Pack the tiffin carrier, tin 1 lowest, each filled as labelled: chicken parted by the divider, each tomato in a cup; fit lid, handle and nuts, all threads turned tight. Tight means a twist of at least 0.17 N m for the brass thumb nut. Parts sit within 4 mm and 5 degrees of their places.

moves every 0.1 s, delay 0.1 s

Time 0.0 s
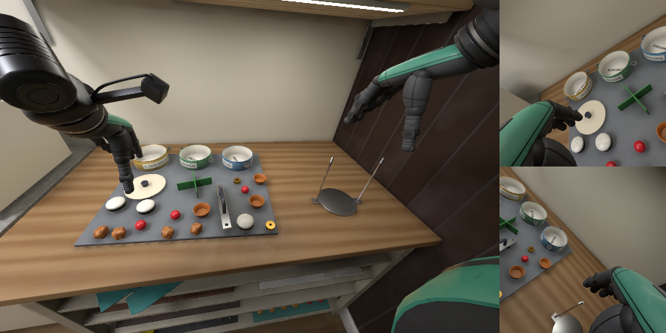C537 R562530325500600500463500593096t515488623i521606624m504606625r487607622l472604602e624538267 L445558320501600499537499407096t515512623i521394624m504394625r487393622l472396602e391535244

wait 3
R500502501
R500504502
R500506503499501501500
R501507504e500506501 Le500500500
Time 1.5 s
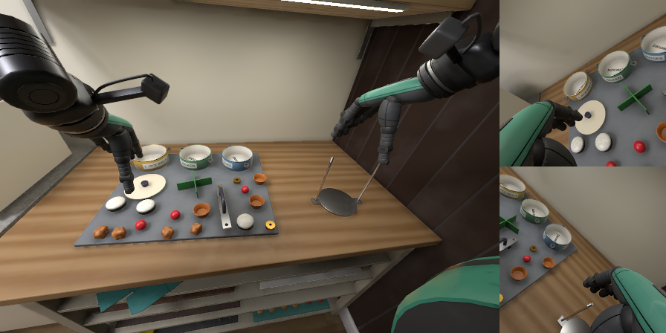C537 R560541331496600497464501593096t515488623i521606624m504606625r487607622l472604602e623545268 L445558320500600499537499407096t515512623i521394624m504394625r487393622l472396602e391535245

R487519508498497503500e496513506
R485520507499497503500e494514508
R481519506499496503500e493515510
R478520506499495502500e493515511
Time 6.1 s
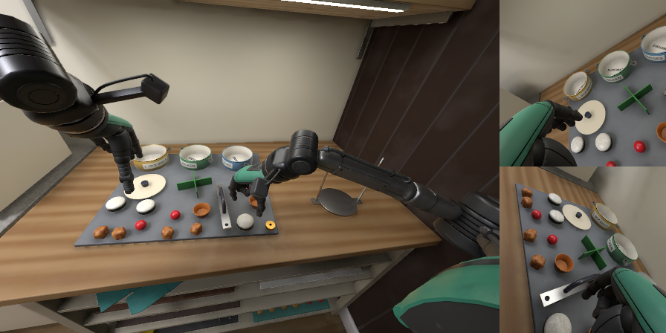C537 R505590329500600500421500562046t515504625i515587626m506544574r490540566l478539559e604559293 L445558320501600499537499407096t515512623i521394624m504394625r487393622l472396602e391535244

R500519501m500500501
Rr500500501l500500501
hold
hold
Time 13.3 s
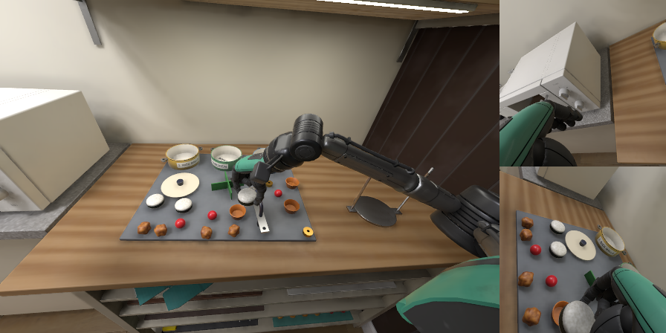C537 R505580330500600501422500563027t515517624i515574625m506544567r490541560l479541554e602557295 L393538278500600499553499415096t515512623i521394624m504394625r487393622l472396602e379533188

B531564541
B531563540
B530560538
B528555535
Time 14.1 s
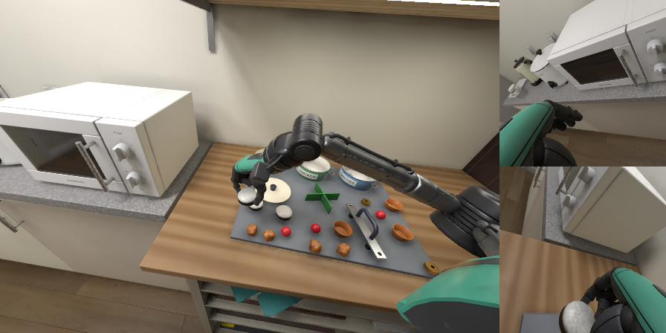C537 R505580330501600501422500563027t515517624i515574625m506544567r490541560l479541554e604557295 L393538278501600499553499415096t515512623i521394624m504394625r487393622l472396602e381533188

hold
hold
hold
Rt499505499i501495499
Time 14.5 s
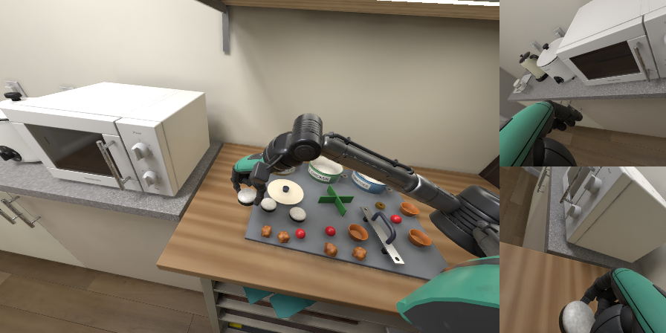C537 R505580330501600501422500563027t515517624i515574625m506544567r490541560l479541554e603557296 L393538278501600499553499415096t515512623i521394624m504394625r487393622l472396602e380533188

hold
hold
hold
L501499500
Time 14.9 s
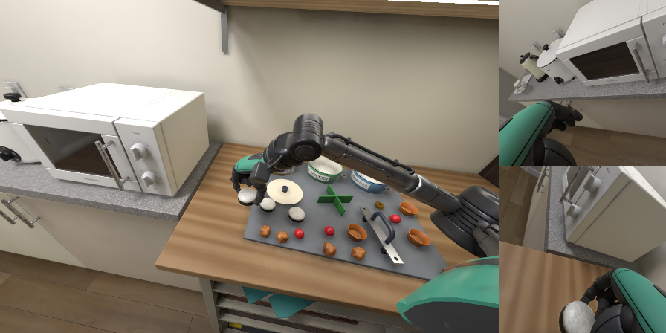C537 R505580330501600501422500563027t514517624i515574625m506544567r490541560l479541554e603557296 L393538278501600499553499415096t515512623i521394624m504394625r487393622l472396602e380533188

hold
hold
R505501510500501500500
R511503521
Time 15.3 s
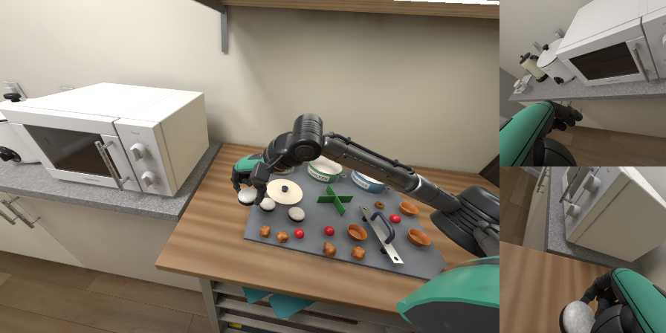C537 R505580330501600501422500563027t514517624i515574625m506544567r490541560l479541554e603557296 L392538278501600499553499415096t515512623i521394624m504394625r487393622l472396602e380533188

R519505537500502500500
R525506548500503500500
R530507558500504500500
R532508562500504500500t501505500
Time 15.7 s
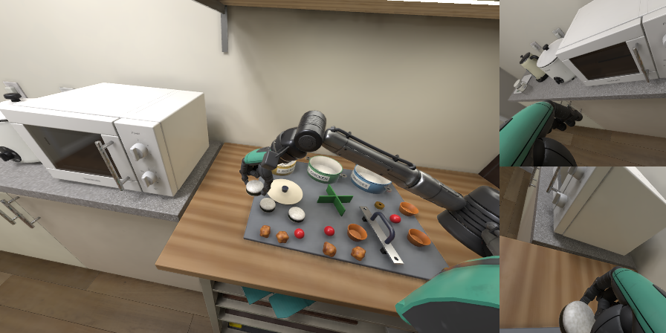C537 R512582343501600501424500565027t514517624i515574625m506544567r490541560l479541554e604556294 L393538278501600499553499415096t515512623i521394624m504394625r487393622l472396602e380533188

R533509564501504500500
R534508564501504500500
R534508565501505500500
R533508565501505500500
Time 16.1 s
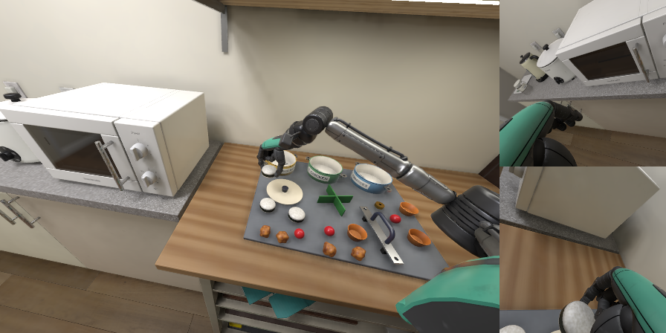C537 R525586368501600500427500569027t515516624i515574625m506544567r490541560l479541555e602557296 L393538278501600499553499415096t515512623i521394624m504394625r487393622l472396602e380533188

R533508565501504500500
R532508564501504499500
R530507560501504499500
R526506553502504499500
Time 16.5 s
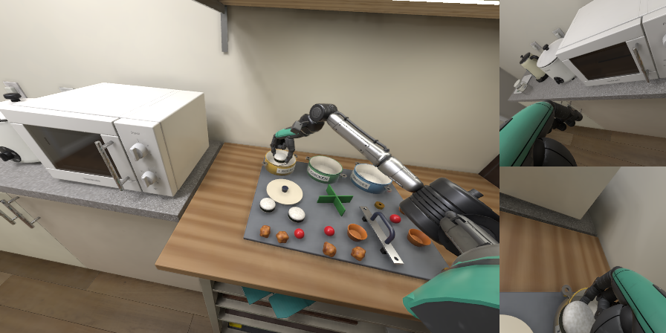C537 R539590393500600499432501573027t515516624i515574625m506544567r490541560l479541555e591559304 L392538278501600499553499415096t515512623i521394624m504394625r487393622l472396602e380533188

R520504540
R514502527502502499500
R507500514
hold
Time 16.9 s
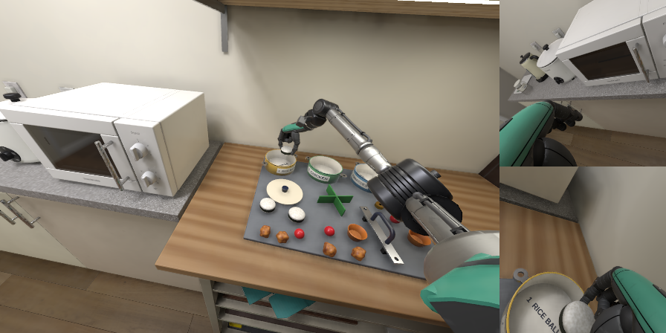C537 R548593410500600500435500576027t515516624i515574625m506544567r490541560l479541555e577554312 L393538278501600499553499415096t515512623i521394624m504394625r487393622l472396602e380533188

hold
hold
hold
R499509500
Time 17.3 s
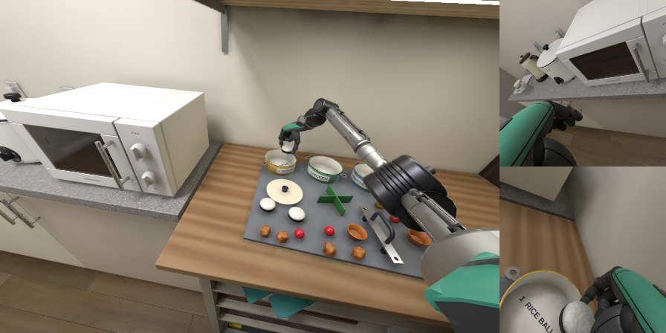C537 R548593411500600500435500576027t515516624i515574625m506544567r490541560l479541555e577554312 L393538278501600499553499415096t515512623i521394624m504394625r487393622l472396602e380533188

R498519500499500500500
R498527500
R499527500
R500523499
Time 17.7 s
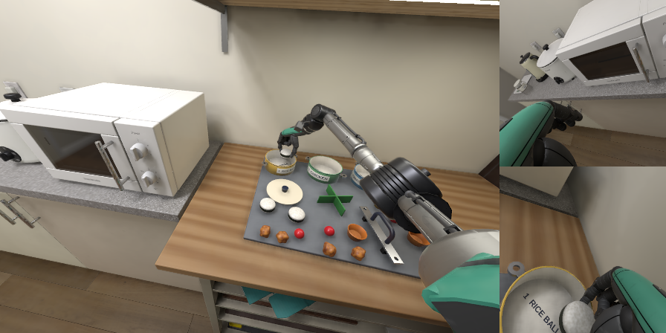C537 R547599411501600499435501576027t515516624i515574625m506544567r490541560l479541555e575556312 L393538278501600499553499415096t515512623i521394624m504394625r487393622l472396602e380533188

R500517499
R500508500
hold
hold
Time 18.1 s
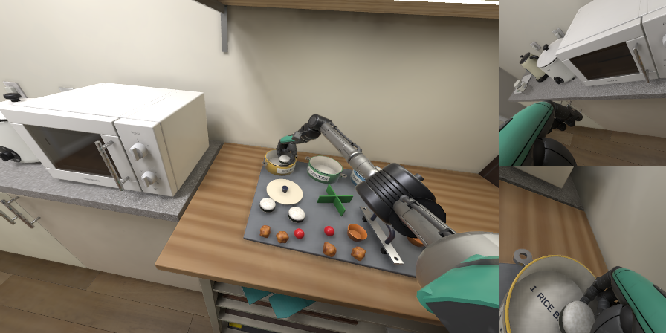C537 R547606410501600499435501576027t515516624i515574625m506544567r490541560l479541555e574558312 L392538278501600499553499415096t515512623i521394624m504394625r487393622l472396602e380533188

hold
Rt501503500i500498500
Rt499500500i500499500
Rt500499500i500501500
Rt500498500i500502500
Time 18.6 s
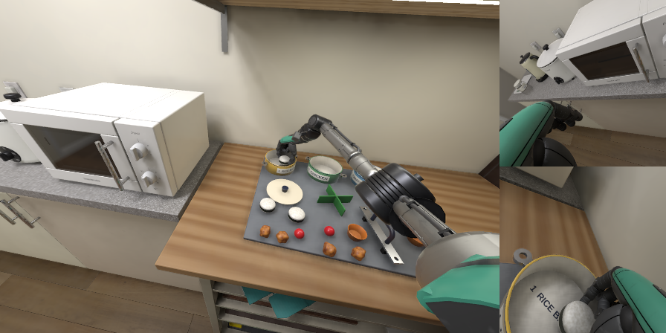C537 R547606410501600499435501576029t515516625i515574625m506544567r490541560l479541555e574558312 L393538278501600499553499415096t515512623i521394624m504394625r487393622l472396602e380533188

Rt500498500i500502500
Rt500497500i500503500
Rt500497500i500505500m500500502r500500502l500499501
Rt500498500m500500504r500499503l500500502
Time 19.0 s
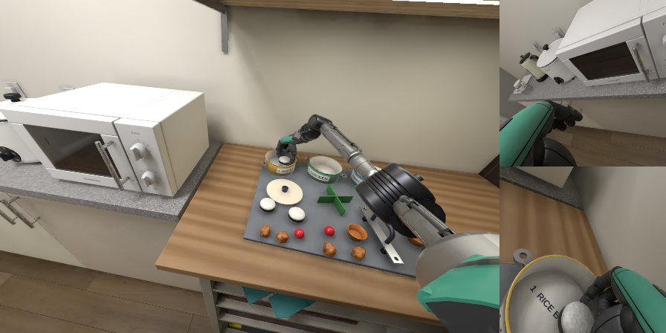C537 R547606410501600499435501576032t515514625i515577625m506544567r490541560l479541555e574558312 L392538278501600499553499415096t515512623i521394624m504394625r487393622l472396602e380533188

Rm500500505r500499505l500500503
Rm500500505r500499503l500500502
Rl500500502
Rr500500502
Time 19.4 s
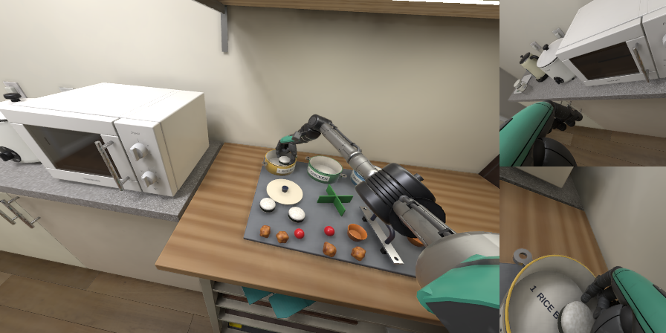C537 R547606410501600499435501576036t515512625i515581625m506544572r491540564l479540557e574558312 L393538278501600499553499415096t515512623i521394624m504394625r487393622l472396602e380533188

Rm500500501l500500501
Rt500501500l500499501
hold
R500498500
R500489500
R500478498
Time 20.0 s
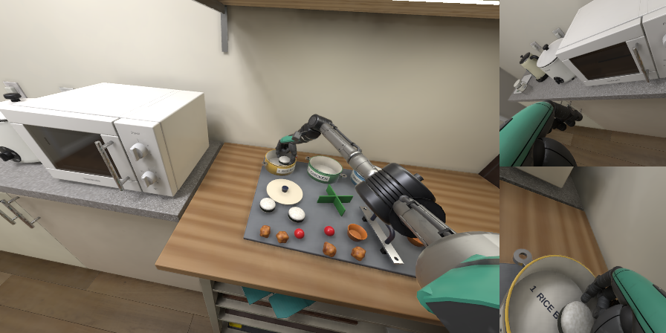C537 R547606410501600499435501576035t515512625i515581625m506544574r491540566l478539559e574558312 L392538278501600499553499415096t515512623i521394624m504394625r487393622l472396602e380533188

R500467488500498501500e522494494
R500464474500496501500
R500475454500493500500
R499489439500490500500
